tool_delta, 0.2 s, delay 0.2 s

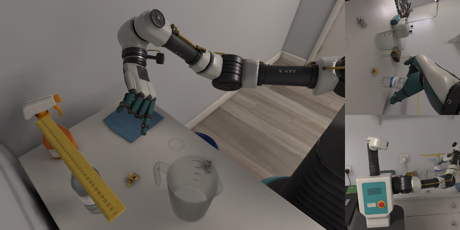R -109 426 396, -43 77 -47, 64 -10 -76, 72, tips 15 -12 123, 16 105 124, 6 43 75, -10 40 66, -21 39 60. Camera 606, 0 72 69, 100 0 0

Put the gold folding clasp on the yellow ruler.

R525521583489493479500t500500500i500500500m500500500r500500500l500500500
